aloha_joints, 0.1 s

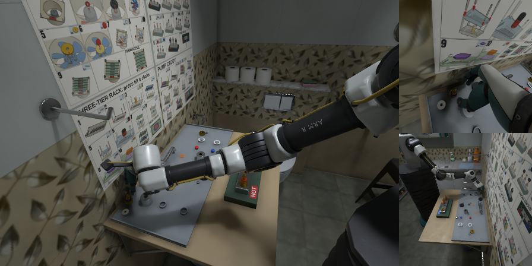R joints 13 38 65 2 -62 91, 441 -642 87, 28 0 -96, 0 -100 0, 41, tips 15 19 124, 24 75 125, 6 75 125, -10 41 66, -22 39 60. Torso joints 412. Base. Camera 412 -73 638, -34 -77 -55, -90 42 -3
[0.234, 0.671, 1.129, 0.027, -1.087, 1.596, 0.43, 0.015, 0.019, 0.124, 0.024, 0.075, 0.125, 0.006, 0.075, 0.125, -0.010, 0.041, 0.066, -0.022, 0.039, 0.060, 0.412, 0.000, 0.000, 0.000]

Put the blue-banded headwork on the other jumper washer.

[0.254, 0.660, 1.110, 0.015, -1.083, 1.589, 0.44, 0.015, 0.018, 0.124, 0.024, 0.075, 0.125, 0.006, 0.075, 0.125, -0.010, 0.041, 0.066, -0.021, 0.039, 0.060, 0.412, 0.000, 0.000, 0.000]
